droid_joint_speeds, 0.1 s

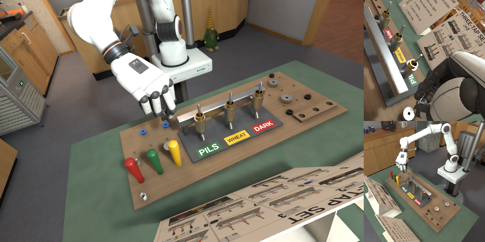R joints 35 19 95 22 70 -109, 599 -218 163, 0 -1 -100, 81 58 -1, 7, tips 22 51 177, 33 77 178, 9 83 178, -14 58 86, -30 57 78. Torso joints 462. Base. Camera 1019 -261 518, -69 16 -70, 36 92 -14

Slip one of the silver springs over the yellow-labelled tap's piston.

[-0.35, -0.16, -0.09, -0.10, -0.03, 0.48, 1.00, 0.000, 0.000, 0.000, 0.000, 0.000, 0.000, 0.000, 0.000, 0.000, 0.000, 0.000, 0.000, 0.000, 0.000, 0.000, 0.000, 0.000, 0.000, 0.00]
